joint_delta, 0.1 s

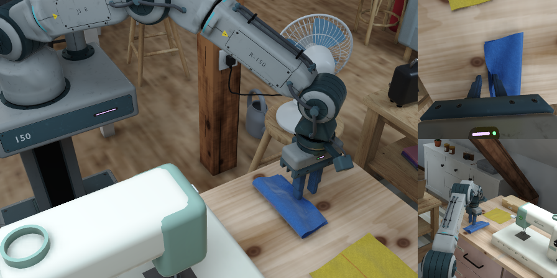R joints -37 64 -4 55 5 62 36, 620 390 782, 0 0 -100, -6 -100 0, 26. Torso joints 454. Camera 1074 -101 1428, -67 39 -62, 51 86 -1

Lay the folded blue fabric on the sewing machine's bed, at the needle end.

R505473500518499509495500
